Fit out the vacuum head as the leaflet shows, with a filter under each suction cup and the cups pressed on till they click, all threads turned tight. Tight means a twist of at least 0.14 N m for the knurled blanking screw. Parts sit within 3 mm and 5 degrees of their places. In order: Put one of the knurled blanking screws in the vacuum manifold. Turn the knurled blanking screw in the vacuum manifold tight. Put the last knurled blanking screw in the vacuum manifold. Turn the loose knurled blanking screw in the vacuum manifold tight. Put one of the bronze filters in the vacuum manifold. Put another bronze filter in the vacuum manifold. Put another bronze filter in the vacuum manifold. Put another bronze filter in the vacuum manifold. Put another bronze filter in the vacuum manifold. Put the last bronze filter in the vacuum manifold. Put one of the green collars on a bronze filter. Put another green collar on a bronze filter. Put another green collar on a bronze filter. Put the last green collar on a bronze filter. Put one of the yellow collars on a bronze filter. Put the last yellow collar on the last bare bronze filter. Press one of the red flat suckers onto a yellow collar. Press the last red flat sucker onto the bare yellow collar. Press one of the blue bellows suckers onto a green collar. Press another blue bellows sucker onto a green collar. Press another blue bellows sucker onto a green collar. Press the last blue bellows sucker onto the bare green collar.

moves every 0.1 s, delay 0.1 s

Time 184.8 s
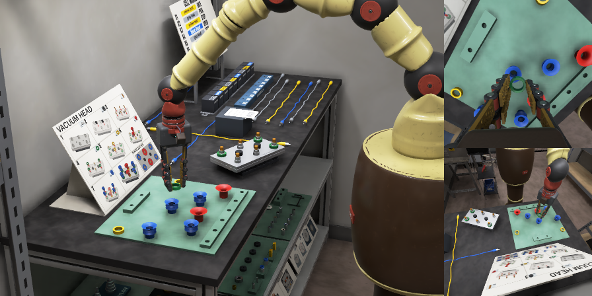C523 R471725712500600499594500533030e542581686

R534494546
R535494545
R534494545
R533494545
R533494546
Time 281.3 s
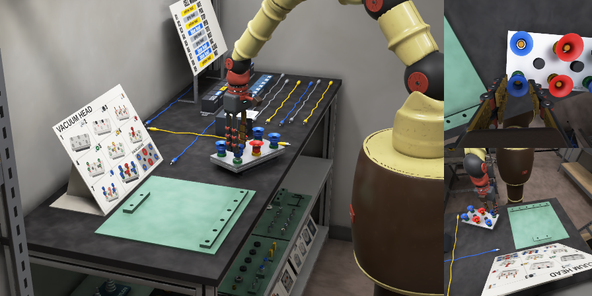C523 R515725774500600499564500576038e566580721

R501505499
hold
hold
hold
R501502499
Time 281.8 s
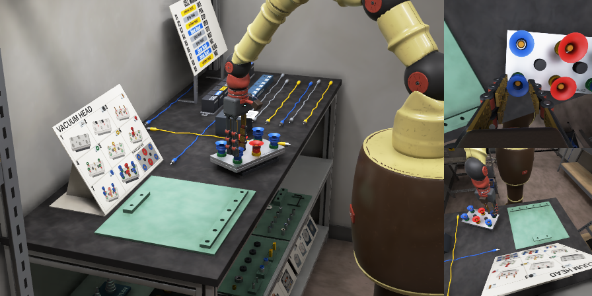C523 R515728774500600499564500576038e565582721

R501505499
R502508498
R502510498
R502511498
hold
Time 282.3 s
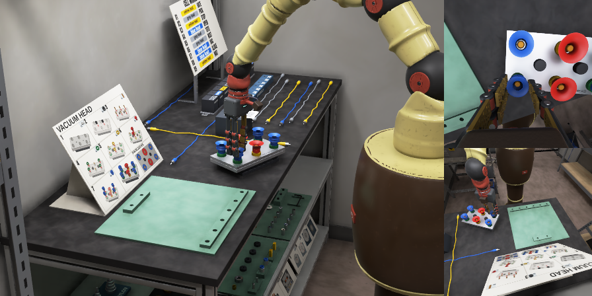C523 R515729775500600500564500576039e565583722

R501508498
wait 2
R501504498
R501501498
R501499498
R501497498
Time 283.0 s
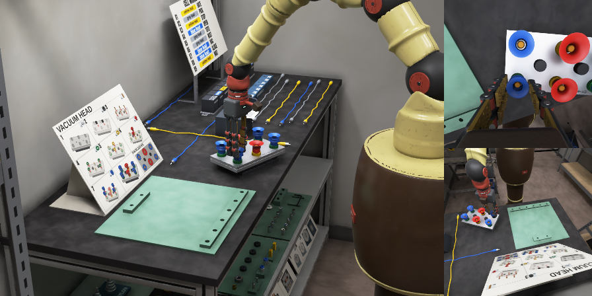C523 R515729775500600500564500577038e565583722

R501495498
R501494498
hold
hold
R501496498500500500513
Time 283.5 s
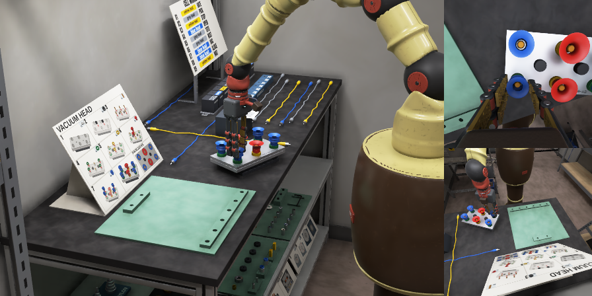C523 R515729775500600500564500577038e565582722

R501498498
hold
hold
hold
hold
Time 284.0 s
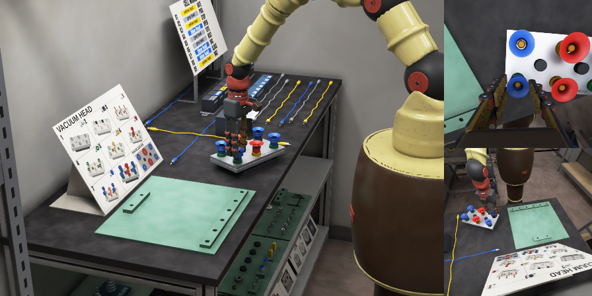C523 R515729774500600500564500577048e565583722

hold
hold
hold
hold
hold
R501488499
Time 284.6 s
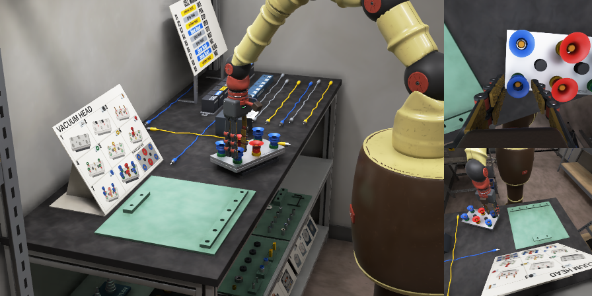C523 R515729774500600499564500577051e565583722

R502476498500500500540
R504461496501500500540
R509453491500500500540
R517452482500500500540
R526458474499501500540
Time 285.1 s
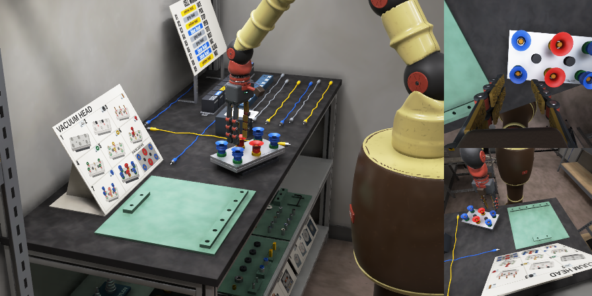C523 R517713772500600500564500577053e569573718

R530470469499500500540
R529479470499500499537
R522489476
R514492484
R508497492
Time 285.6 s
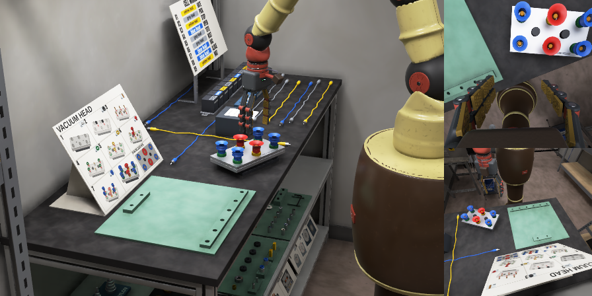C523 R530702759500600500564500576098e580556706

R504498497500500500500
hold
hold
hold
hold
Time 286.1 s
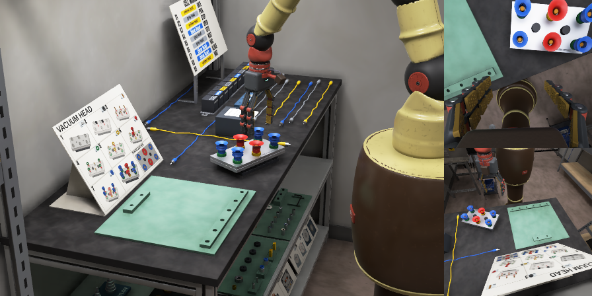C523 R531702758500600500565500576100e580555706

hold
hold
hold
hold
hold
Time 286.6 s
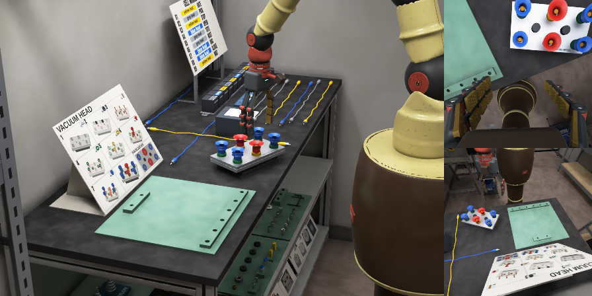C523 R531701758500600500564500576100e580555706

done
